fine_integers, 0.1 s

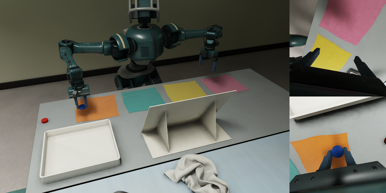R 252 -565 82, 0 0 -100, -25 -97 0, 36. L 399 250 170, -1 0 -100, 100 0 -1, 110. Base. Camera 1371 -813 807, -73 43 -53, 52 85 -2
25242,-56535,8196,31151,-3895,-44,3609,39852,25002,16972,-22221,-22110,20,11000,0,0,0

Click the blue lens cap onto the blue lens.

27376,-51855,8574,31207,-3896,-59,32,39861,24976,16964,-22223,-22112,24,11000,2,9,1
